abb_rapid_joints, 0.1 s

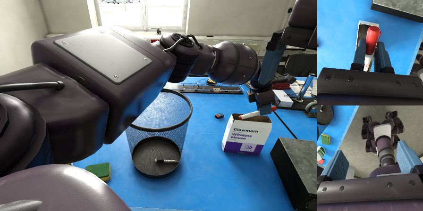R joints 107 29 -57 102 -74 105 -81, 451 85 528, 0 0 -100, 0 -100 0, 94. L joints 90 40 -93 46 117 -53 -33, 832 199 243, 26 -29 -92, -76 -65 -1, 19. Torso joints 239. Camera 160 66 638, 55 61 -57, 74 -67 0
T_ROB_R: MoveAbsJ [107.2,29.1,-56.8,101.8,-74.0,104.8,-80.9], vmax, fine, tool0;
T_ROB_R: g_MoveTo 94.0;
T_ROB_L: MoveAbsJ [89.6,39.9,-93.3,46.4,117.4,-53.1,-32.9], vmax, fine, tool0;
T_ROB_L: g_MoveTo 19.0;
Set_torso [238.8];

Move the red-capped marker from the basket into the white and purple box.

T_ROB_R: MoveAbsJ [107.3,29.0,-56.8,101.7,-74.0,104.8,-80.9], vmax, fine, tool0;
T_ROB_L: MoveAbsJ [85.6,44.5,-89.5,53.0,118.2,-44.2,-35.2], vmax, fine, tool0;
T_ROB_L: g_MoveTo 0.4;
